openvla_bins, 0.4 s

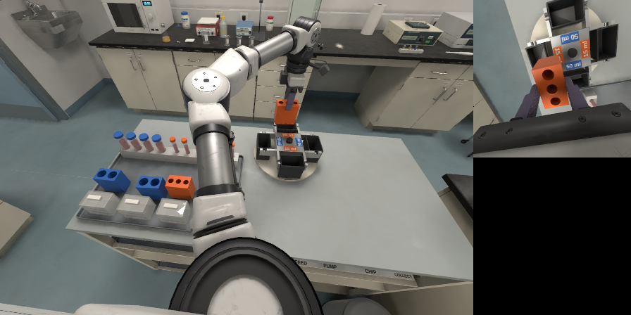R 190 -204 676, 0 65 76, -7 76 -65, 46. Base. Head 6 50. Camera 611, 0 -64 -77

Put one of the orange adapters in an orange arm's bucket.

147 131 164 128 128 128 83 128 128 128 128 128
